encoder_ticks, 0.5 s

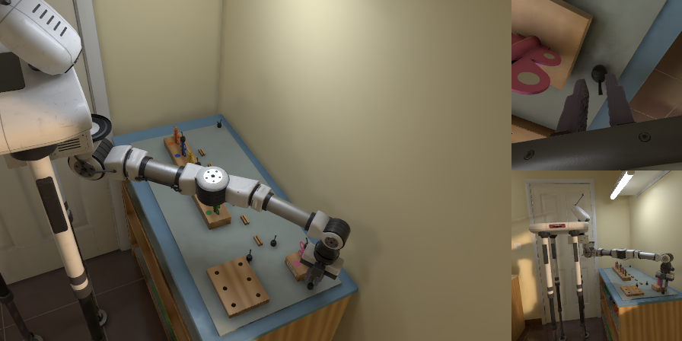R joints 34 89 98 20 83 92 88, 740 -488 54, -6 7 -100, 60 -79 -10, 20. Torso joints 621. Base. Camera 155 -1020 1117, 40 64 -66, 88 -46 9
2439,3064,3160,2280,2987,3098,3051,20,621,0,0,2048

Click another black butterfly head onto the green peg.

2449,3052,3162,2259,2990,3087,3063,20,621,0,0,2048
